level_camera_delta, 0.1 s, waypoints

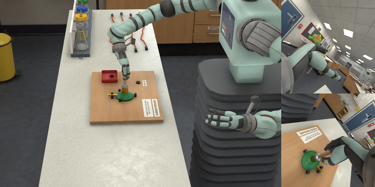R -58 1015 1889, 0 100 0, 25 0 -97, 23, tips 13 22 104, 20 57 105, 6 57 105. L 228 797 1235, -95 -11 29, 25 30 92, 81, tips 13 10 103, 18 -89 104, 3 -89 105. Base. Camera 1145, 1 51 86, 100 -1 0

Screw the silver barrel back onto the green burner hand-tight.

R500499499501470499499t500500500i500500500m500500500 L500500500500500500500 B500500500
